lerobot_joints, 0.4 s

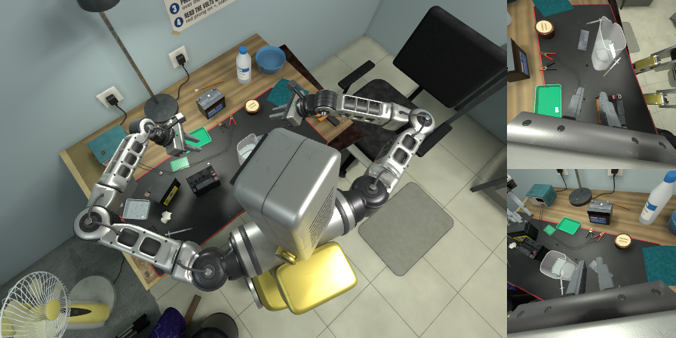R joints 79 67 -72 127 -101 55 17, 449 -151 241, 50 50 -71, 71 -71 0, 20. L joints 98 50 -101 91 -51 69 -67, 465 150 202, -11 -59 -80, -99 16 1, 28. Torso joints 361. Base. Camera 26 120 1019, 31 -14 -94, -40 -92 0
{"right_j1.pos": 78.8, "right_j2.pos": 67.2, "right_j3.pos": -72.1, "right_j4.pos": 126.9, "right_j5.pos": -101.1, "right_j6.pos": 55.2, "right_j7.pos": 17.3, "right_grip.pos": 18, "left_j1.pos": 98.3, "left_j2.pos": 50.5, "left_j3.pos": -100.9, "left_j4.pos": 90.6, "left_j5.pos": -50.9, "left_j6.pos": 69.3, "left_j7.pos": -67.4, "left_grip.pos": 25, "t1.pos": 361.1, "forward.pos": 0.0, "left.pos": 0.0, "turn_left.pos": 0.0}

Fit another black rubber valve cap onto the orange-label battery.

{"right_j1.pos": 79.2, "right_j2.pos": 67.1, "right_j3.pos": -71.9, "right_j4.pos": 126.8, "right_j5.pos": -100.6, "right_j6.pos": 55.5, "right_j7.pos": 17.2, "right_grip.pos": 18, "left_j1.pos": 88.5, "left_j2.pos": 42.5, "left_j3.pos": -102.2, "left_j4.pos": 77.8, "left_j5.pos": -49.6, "left_j6.pos": 73.4, "left_j7.pos": -90.1, "left_grip.pos": 25, "t1.pos": 358.2, "forward.pos": 0.1, "left.pos": 0.0, "turn_left.pos": 0.0}
